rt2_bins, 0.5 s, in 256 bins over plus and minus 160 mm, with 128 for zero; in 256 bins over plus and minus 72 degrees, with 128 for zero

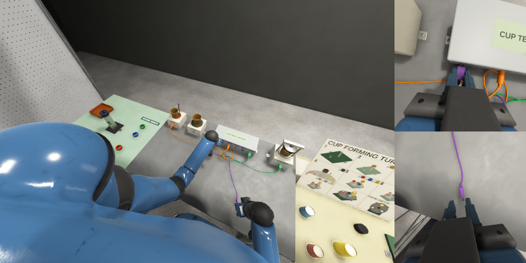R 302 -116 58, 22 13 -97, 51 -86 0, 26. L 625 135 41, 47 -1 -88, -2 -100 0, 17. Base. Camera 99 31 815, 57 26 -78, 41 -91 0

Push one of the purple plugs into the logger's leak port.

0 128 128 128 128 128 128 185 142 128 128 128 126 128 254 127 128 128
